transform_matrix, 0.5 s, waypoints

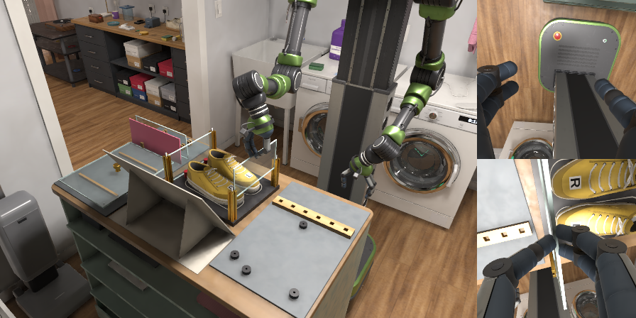R 548 -117 1092, -2 -15 -99, -9 -98 15, 0, tips 0 -8 145, 12 6 146, -12 7 146. L 186 141 827, 0 0 -100, 0 -100 0, 83, tips 0 51 145, 12 -49 147, -12 -50 146. Base. Camera 1411 441 1748, -67 -49 -55, -59 81 0
right matrix: 0.996 -0.086 -0.019 0.548 -0.088 -0.984 -0.154 -0.117 -0.005 0.155 -0.988 1.092; gripper: 0.000; thumb: 0.000 -0.008 0.145; index: 0.012 0.006 0.146; middle: -0.012 0.007 0.146
left matrix: 1.000 0.000 -0.004 0.186 0.000 -1.000 0.003 0.141 -0.004 -0.003 -1.000 0.827; gripper: 0.083; thumb: 0.000 0.051 0.145; index: 0.012 -0.049 0.147; middle: -0.012 -0.050 0.146
base: 0.000 0.000 0.000

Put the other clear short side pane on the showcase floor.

right matrix: 0.996 -0.085 -0.017 0.547 -0.087 -0.984 -0.154 -0.117 -0.004 0.155 -0.988 1.013; thumb: 0.000 0.014 0.132; index: 0.012 -0.019 0.132; middle: -0.012 -0.013 0.135
left matrix: 1.000 0.000 -0.004 0.186 0.000 -1.000 0.004 0.141 -0.004 -0.004 -1.000 0.827; gripper: 0.084
